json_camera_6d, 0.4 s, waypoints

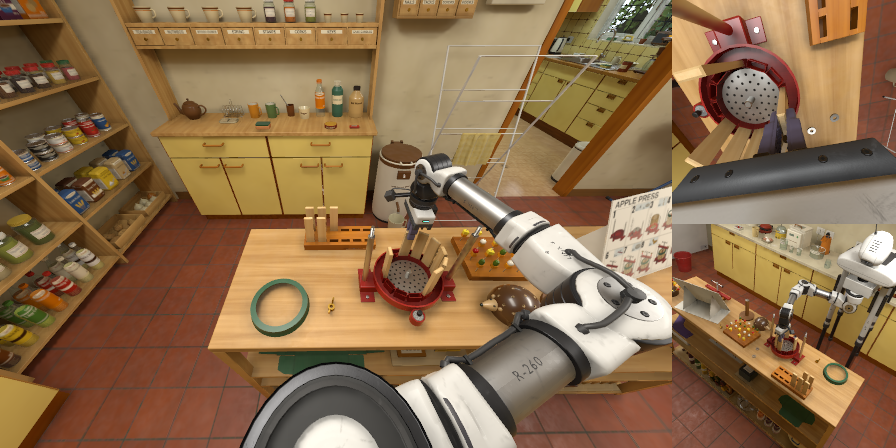R 228 31 686, -1 72 70, -1 -70 72, 9. Base. Head 0 44. Camera 665, 0 -72 -69
{"arm": {"position": [0.228, 0.031, 0.686], "rotation": [-1.000, 0.005, -0.013, -0.013, -0.696, 0.718], "gripper": 0.009}, "base": [0.000, 0.000, 0.000], "head": [0.000, 0.768]}

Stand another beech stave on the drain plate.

{"arm": {"position": [0.228, 0.032, 0.687], "rotation": [-1.000, 0.006, -0.014, -0.014, -0.695, 0.719], "gripper": 0.027}, "base": [0.000, 0.000, 0.000], "head": [0.000, 0.768]}
